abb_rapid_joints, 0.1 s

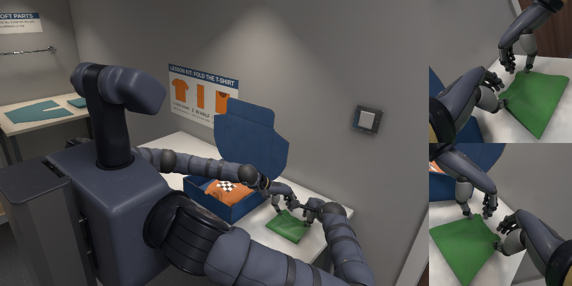R joints 51 57 -61 94 75 -34 6, 611 -234 854, 16 27 -95, 87 42 26, 25, tips 15 27 124, 21 67 125, 4 67 125, -13 68 122, -28 70 109. L joints 65 6 -79 78 30 -49 50, 610 -152 853, 18 -21 -96, -82 51 -27, 26, tips 15 -26 124, 21 -67 125, 4 -67 125, -13 -68 121, -27 -70 109. Torso joints 648. Base. Camera -213 -516 1549, 67 59 -44, 67 -75 1
T_ROB_R: MoveAbsJ [50.9,57.2,-60.6,94.4,74.8,-33.9,5.9], vmax, fine, tool0;
T_ROB_R: g_MoveTo 25.3;
T_ROB_R: Set_thumb [15.1,26.8,124.3];
T_ROB_R: Set_index [20.7,66.8,125.5];
T_ROB_R: Set_middle [3.9,67.3,125.2];
T_ROB_R: Set_ring [-12.8,67.9,121.7];
T_ROB_R: Set_little [-27.6,69.8,109.5];
T_ROB_L: MoveAbsJ [64.6,5.8,-79.1,77.8,29.7,-49.2,50.5], vmax, fine, tool0;
T_ROB_L: g_MoveTo 25.6;
T_ROB_L: Set_thumb [15.2,-26.4,124.2];
T_ROB_L: Set_index [21.2,-67.0,125.0];
T_ROB_L: Set_middle [4.3,-67.0,125.3];
T_ROB_L: Set_ring [-12.7,-68.0,121.3];
T_ROB_L: Set_little [-27.4,-69.6,109.3];
Set_torso [647.6];
Set_base [0.0,0.0,0.0];

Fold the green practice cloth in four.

T_ROB_R: MoveAbsJ [50.2,57.0,-60.2,93.4,76.1,-31.7,3.9], vmax, fine, tool0;
T_ROB_R: g_MoveTo 25.5;
T_ROB_R: Set_thumb [15.2,26.5,124.3];
T_ROB_R: Set_index [20.7,66.9,125.4];
T_ROB_R: Set_middle [3.8,67.2,124.9];
T_ROB_R: Set_ring [-12.7,68.3,121.7];
T_ROB_R: Set_little [-27.6,70.0,109.5];
T_ROB_L: MoveAbsJ [64.1,5.6,-79.0,77.6,26.7,-48.8,51.5], vmax, fine, tool0;
T_ROB_L: g_MoveTo 25.9;
T_ROB_L: Set_thumb [15.3,-26.1,124.3];
T_ROB_L: Set_index [21.2,-67.0,124.9];
T_ROB_L: Set_middle [4.4,-67.1,125.3];
T_ROB_L: Set_ring [-12.7,-68.1,121.2];
T_ROB_L: Set_little [-27.3,-69.8,109.3];
